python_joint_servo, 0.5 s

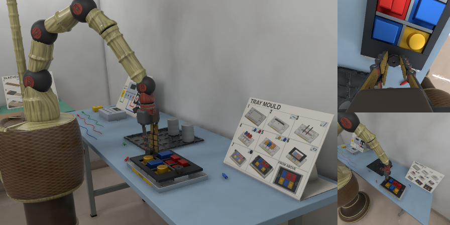R joints 40 19 39 91 0 32 26, 447 -344 868, 0 0 -100, -91 -41 0, 30. Torso joints 252. Base. Camera -11 -1777 1376, 35 91 -23, 92 -37 -7
arm.servo_j([0.691, 0.332, 0.677, 1.581, 0.005, 0.551, 0.450])
arm.gripper.move(0.030)
torso.move(0.252)
base.move(0.000, 0.000, 0.000)

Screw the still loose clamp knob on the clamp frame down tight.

arm.servo_j([0.685, 0.323, 0.685, 1.584, -0.019, 0.546, 1.265])
arm.gripper.move(0.020)
